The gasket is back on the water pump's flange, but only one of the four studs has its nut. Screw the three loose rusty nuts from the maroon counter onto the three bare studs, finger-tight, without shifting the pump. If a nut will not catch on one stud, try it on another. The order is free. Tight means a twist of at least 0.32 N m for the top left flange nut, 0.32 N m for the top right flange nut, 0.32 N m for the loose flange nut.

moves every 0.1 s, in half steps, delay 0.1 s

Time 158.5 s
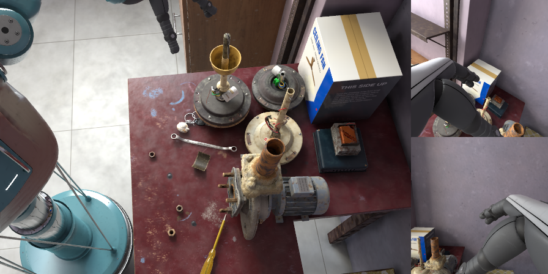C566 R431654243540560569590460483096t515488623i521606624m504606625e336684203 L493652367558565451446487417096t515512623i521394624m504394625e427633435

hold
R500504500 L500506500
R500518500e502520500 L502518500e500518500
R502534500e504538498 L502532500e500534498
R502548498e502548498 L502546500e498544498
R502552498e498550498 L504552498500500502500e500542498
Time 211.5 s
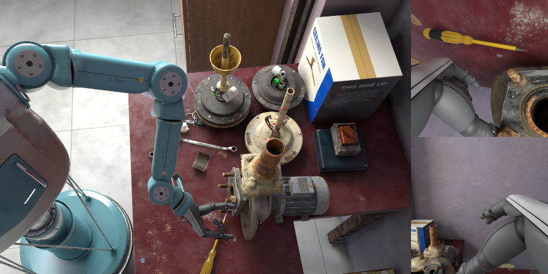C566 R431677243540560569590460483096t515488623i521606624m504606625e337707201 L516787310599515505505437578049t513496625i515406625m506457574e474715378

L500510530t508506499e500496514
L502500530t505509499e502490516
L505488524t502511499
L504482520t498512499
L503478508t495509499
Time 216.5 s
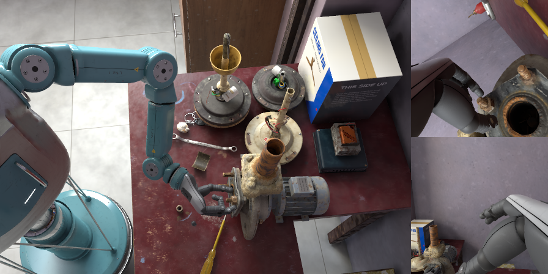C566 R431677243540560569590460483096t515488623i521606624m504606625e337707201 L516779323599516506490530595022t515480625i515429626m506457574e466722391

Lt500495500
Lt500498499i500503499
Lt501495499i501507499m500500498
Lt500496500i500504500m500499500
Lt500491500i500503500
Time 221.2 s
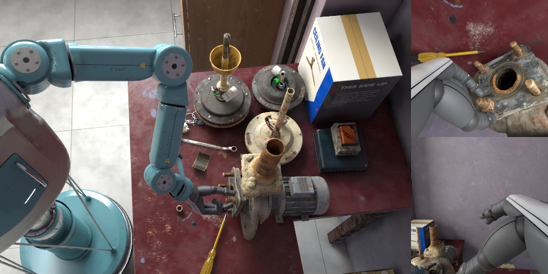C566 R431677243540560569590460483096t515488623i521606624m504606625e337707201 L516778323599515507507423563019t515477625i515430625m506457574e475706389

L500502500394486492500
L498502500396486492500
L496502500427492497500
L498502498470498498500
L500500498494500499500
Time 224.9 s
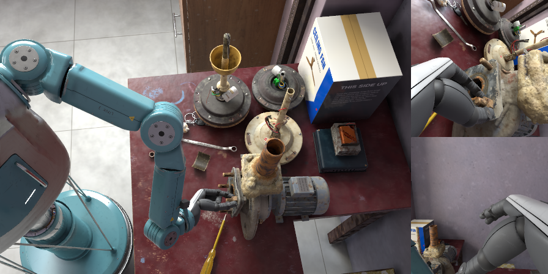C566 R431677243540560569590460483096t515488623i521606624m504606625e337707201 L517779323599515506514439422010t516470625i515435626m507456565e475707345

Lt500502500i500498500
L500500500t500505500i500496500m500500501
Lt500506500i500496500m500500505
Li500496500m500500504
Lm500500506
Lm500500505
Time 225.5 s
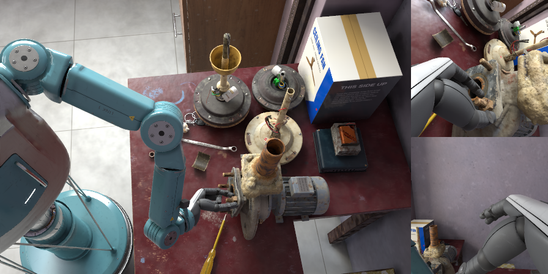C566 R431677243540560569590460483096t515488623i521606624m504606625e337707201 L517779323599515506514439422019t515477625i515430626m507457569e475707345

hold
hold
L496500500m499500501
L492500499496500500500
L494500499464494498500
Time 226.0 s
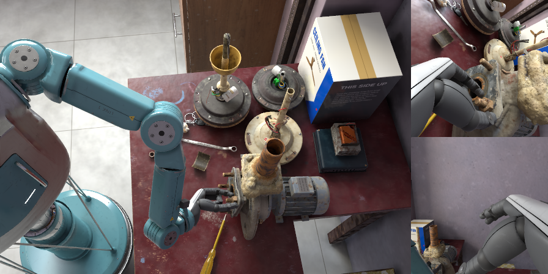C566 R431677243540560569590460483096t515488623i521606624m504606625e337707201 L516779323599515506514439422019t515477625i515429626m506457573e476707345

L498500500423488495500e526470567
L500500502401486494500
L500500500395484494500
L500500500393484495500
L500500500393484495500
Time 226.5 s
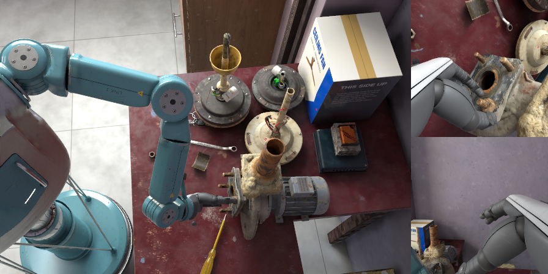C566 R431677243540560569590460483096t515488623i521606624m504606625e337707201 L516779323599514507515402488019t515477625i515429626m506457574e480702369

L500500500393486495500
L500500500392486493500
L500500502392486493500
L500502502392486493500e469532558
L500502502394486492500
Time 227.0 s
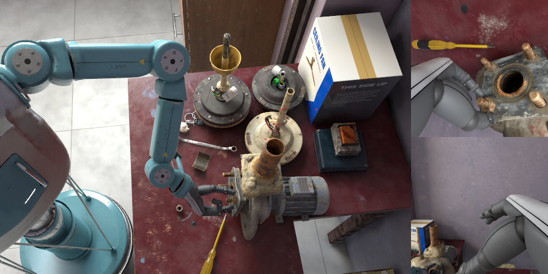C566 R431677243540560569590460483096t515488623i521606624m504606625e337707201 L516778323599515507504437577019t515477625i515429626m506457574e473708392

L498502498397486494500
L498502500427492497500
hold
L500500500494500499500
hold
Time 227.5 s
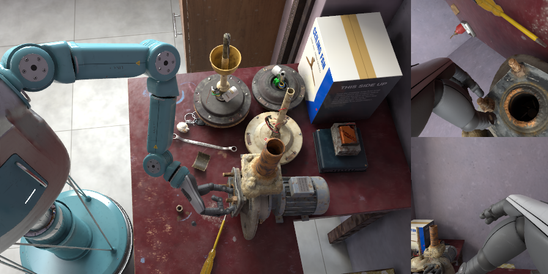C566 R431677243540560569590460483096t515488623i521606624m504606625e337707201 L516778323599515506495493600019t515477625i515429626m506457574e469715394

L500502500502500500500t500499500i500501500
L500502500522502501500
L500502500547506503500t500498500i500502500
L504500500540506501500
L508500499
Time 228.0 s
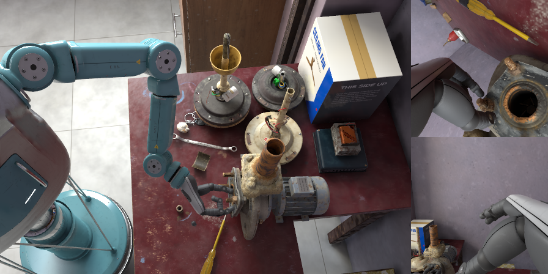C566 R431677243540560569590460483096t515488623i521606624m504606625e337707201 L516779323599515506498473596018t515476625i515430626m506457574e471712394

hold
hold
L500500502t500497500i500502500
Lt500494500i500506500e503494496
Lt500494500
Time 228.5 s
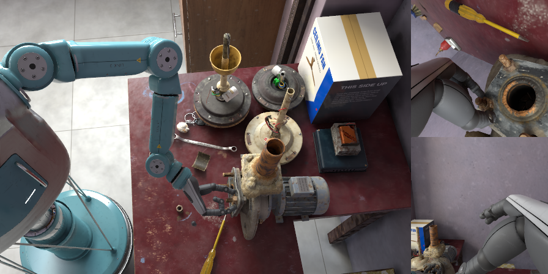C566 R431677243540560569590460483096t515488623i521606624m504606625e337707201 L517779323599515506499470595015t516474625i516432626m506457574e471712394

Lt500494500i500506500
Lt500498499i500502499
Lt500495498i500506498m500499499
L500500500504500502500t500494498i501507498m501500497
L500500500532504502500
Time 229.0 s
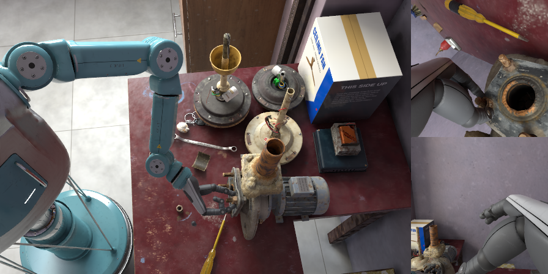C566 R431677243540560569590460483096t515488623i521606624m504606625e337707201 L517779323599515506499469595008t515469624i515436625m506456573e471711394

L500500500569510504500m500500497
L500500500591514505500m500500497
L500500500595516507500m500500497e532466446
L500500500597514507500m500500497
L500500500597514507500
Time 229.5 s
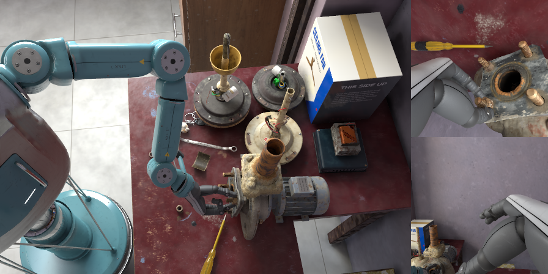C566 R431677243540560569590460483096t515488623i521606624m504606625e337708201 L517779323599514506510412546008t515469624i516437625m507457568e478703383

L500502500597514507500t500494498m500500497
L498502500597514505500
L498500500597512505500
L500500500597512505500
L500500500597514505500
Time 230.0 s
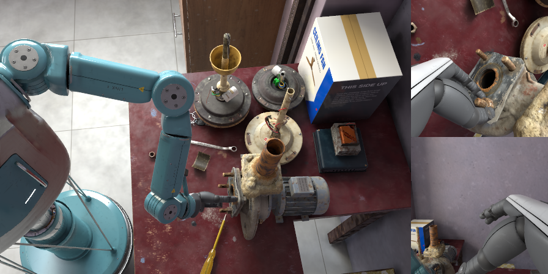C566 R431677243540560569590460483096t515488623i521606624m504606625e337707201 L517779323599514505515410459008t518469624i515436626m507457565e480703358

L498500500595514505500t498495499i501506499m500499499
L498502496565508504500t498498500i500502500
Lt499501500i500498500m500500501
Lt497503500i499497500m500501501
L498504498500500500500t497503500i500497500
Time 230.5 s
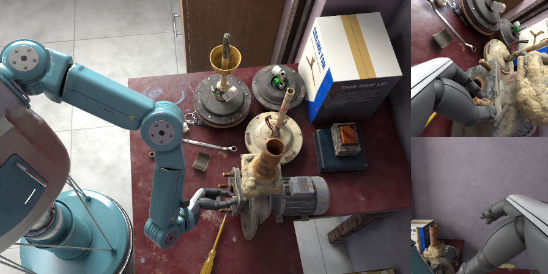C566 R431677243540560569590460483096t515488623i521606624m504606625e337707201 L517778323599515506514439422010t520470624i516436626m507456565e476707345

Lt498503500i500497500
Lt499504500i500495500
Lt498505500m500500504
Lm500500506
Lt498502500m500500506
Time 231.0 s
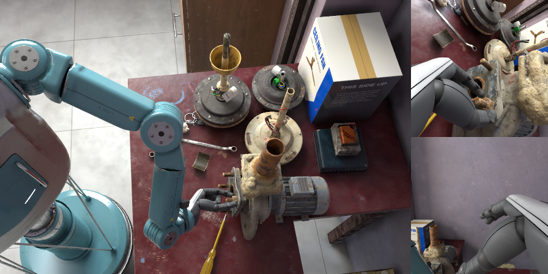C566 R431677243540560569590460483096t515488623i521606624m504606625e337707201 L517779323599514506514439422018t517476624i515430626m507457568e475708345

Lm500500505
L498500500t499500500m500500502
L494500499498500500500t499500500m499500502
L494500499466496498500
L498500500423490495500e526470567
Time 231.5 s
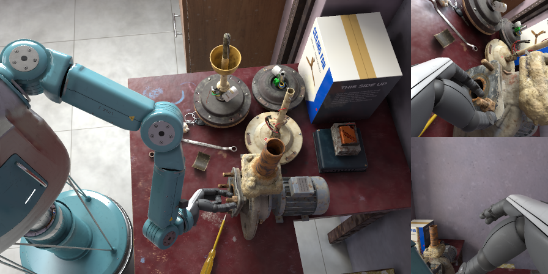C566 R431677243540560569590460483096t515488623i521606624m504606625e337707201 L516779322599514506514432428019t515477624i515430626m506457573e477707347

L500500502401486494500m500499501
L500498500395484494500
L500500500395484496500
L500500500395486494500
L500500500395486494500
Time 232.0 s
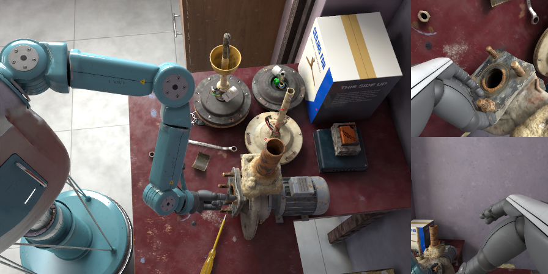C566 R431677243540560570590460483096t515488623i521606624m504606625e337707201 L516779322599514507513402516019t515477624i515429626m506456574e480702374

L500500500395486494500
L500500500395486494500
L500502502399486494500e471530558
L498502502431492496500
L498502500471498497500
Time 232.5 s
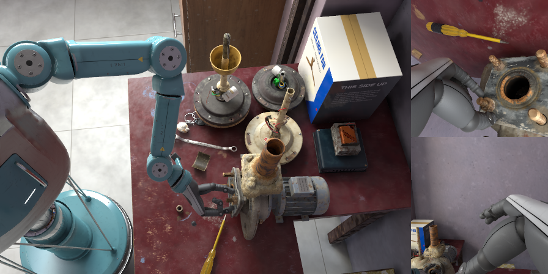C566 R431677243540560569590460483096t515488623i521606624m504606625e337708201 L516779323599516506502450586019t515477624i515429626m506456574e473708392

L500502500494500499500
L500502500
hold
L500500500498500498500
L502500500492498499500t500498500i500502500
L506500501t500496499i500505499
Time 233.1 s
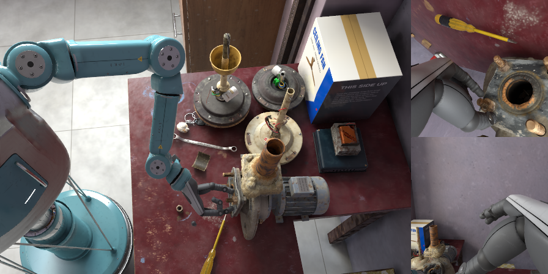C566 R431677243540560569590460483096t515488623i521606624m504606625e337707201 L516779323599515506502454589019t515477624i515430626m506456574e472709393

L510500501t500499500i500501500
L510500501
hold
hold
Lt500497500i500505500
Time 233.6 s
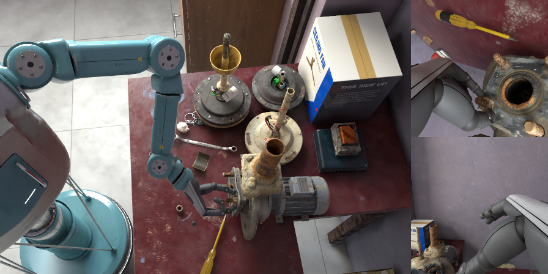C566 R431677243540560569590460483096t515488623i521606624m504606625e337707201 L517779323599515506501456590016t516475624i515431626m506456574e472709393

Li500506500
Lt500496500
Lt499496500i500506500
Lt500496500i500501499
Lt500496500i500501499
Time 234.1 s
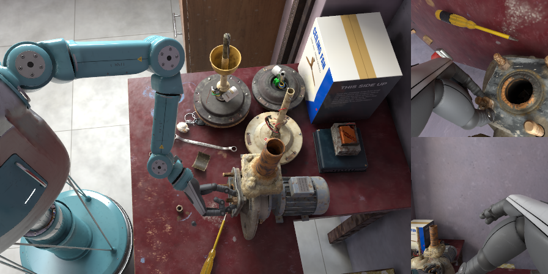C566 R431677243540560569590460483096t515488623i521606624m504606625e337707201 L517779322599515506501456590010t515471624i515436626m506456574e472709393

Lt500496500
Lt500495500
Lt500497500i499500500
Lt501487496i502513496m500500499
Lt503471488i505529488m500500497
Lt506458477i509541477
L502500500508502501500i508540477m500500497
L502500498529504503500t506459477i509540476m500500497
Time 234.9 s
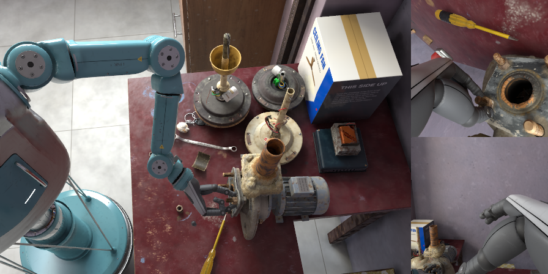C566 R431677243540560569590460483096t515488623i521606624m504606625e337707201 L517779323599515506501455589005t515467624i515437625m506456572e473709393

L502500498547508503500m500500497
L502500496555510504500m500500497
L502502498557508503500
L502504498557508503500t500460477m500500497
L500504498559508503500t497461478m500500497e520482449
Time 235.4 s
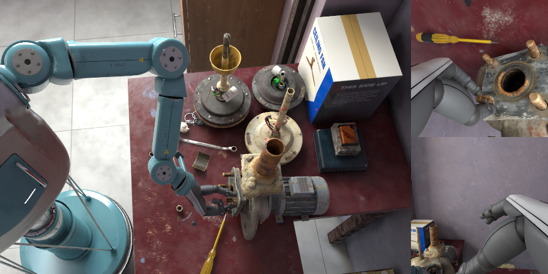C566 R431677243540560569590460483096t515488623i521606624m504606625e337707201 L517778322599514506508422562004t523466624i515438625m506456568e477705386

L500506500559508505500
L500506500559508505500t493461478i509540476m500500497
L498506502559508503500
L498506504551506504500t489462479m500499498
L498506504530502502500
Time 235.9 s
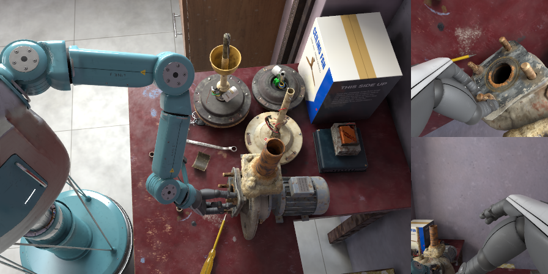C566 R431677243540560569590460483096t515488623i521606624m504606625e337708201 L517778321599514505513402516002t530464623i515438624m506456564e480702372

Lt485463479i508540476
hold
hold
L499506506524502501500t483463479
L499506506543506503500
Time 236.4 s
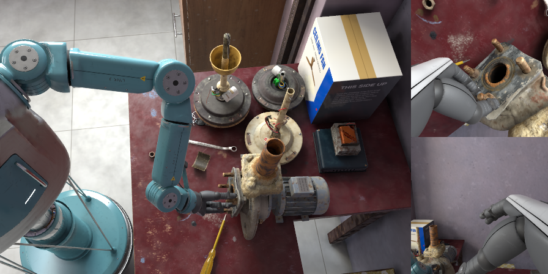C566 R431677243540560569590460483096t515488623i521606624m504606625e337707201 L518778321599514506514401507002t530464623i515439624m506455563e480702369

L499504506534504502500t482462478i508541475
hold
L499504508
hold
L499504508506498501500t480465480i507540476
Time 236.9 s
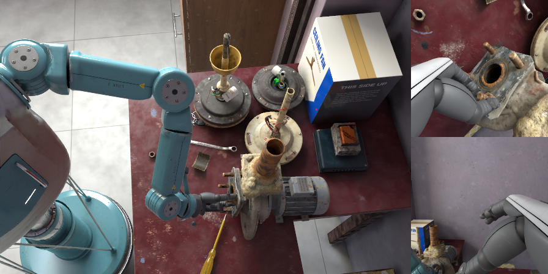C566 R431677243540560569590460483096t515488623i521606624m504606625e337708201 L517779321599514505515402490002t531463622i515438624m506455563e480702366

L499504508510500501500t479467482i507538478
L499504508514500500500t478469484i506536480
L499504508516500500500t478471485i506534482
L499504508514500500500t478472486i506533483
L499502508512500501500
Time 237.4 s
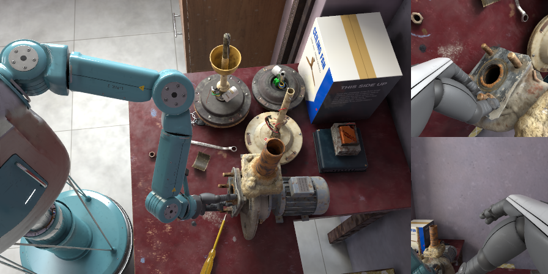C566 R431677243540560569590460483096t515488623i521606624m504606625e337708201 L517779321599514505515403484003t531464623i515438625m506455563e480702364

Lt478473487i506532484
hold
Li506532484
Lt486479492i505525490
Lt494493499i502509498
Lt500501500i500499500
Li500499500
Lt499502499i500499499
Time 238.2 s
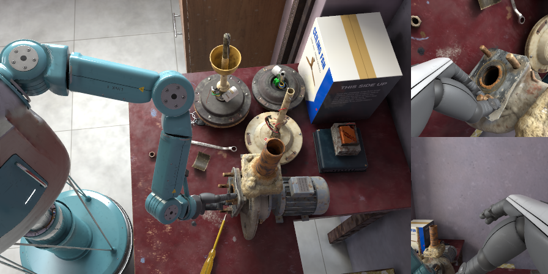C566 R431677243540560569590460483096t515488623i521606624m504606625e337708201 L517779322599515506516403481006t531466623i515435625m506455563e480702363

Lt500502500i500499500
Lt497508501i500495500m500500502
Lt491511501i500491500m500499504
Lt488510501i500489500m500501505
Lt489506501m500500506
